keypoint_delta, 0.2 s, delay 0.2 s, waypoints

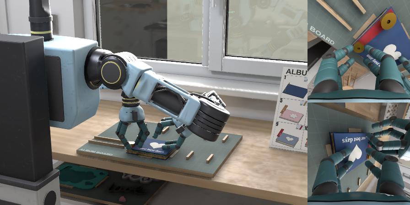R 24 647 1627, -72 64 26, -61 -77 21, 31, tips 18 -24 131, 19 24 131, -19 23 131, -19 -23 131. L -77 658 1620, 3 100 -8, 95 0 32, 22, tips 18 19 132, 19 -19 132, -19 -18 131, -19 19 131. Base. Camera 1513, 0 30 95, 100 1 0

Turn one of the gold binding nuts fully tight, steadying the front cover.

R498503500508509498496496502t499489502i500500500m500500500r500486502 L496501501471499482507499518t500487496i500517493m500517494r500483494 B500500500
